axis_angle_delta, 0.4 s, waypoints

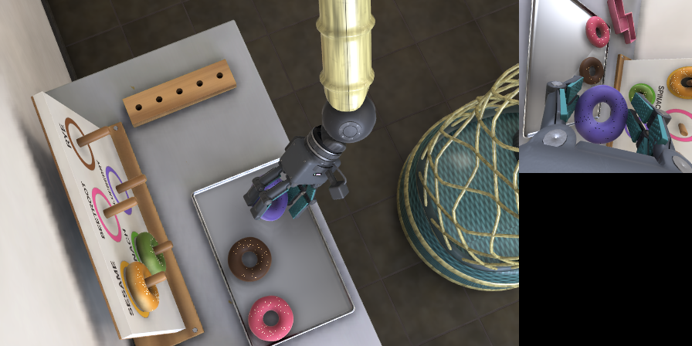R 732 -13 161, 63 29 -72, 76 -10 64, 81. Camera 843 234 1428, -8 -24 -97, -95 32 0

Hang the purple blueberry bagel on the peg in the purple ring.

position: 4.0 -7.5 -0.9; rotation: -0.54 -0.50 0.68 26.3; gripper: 8.1
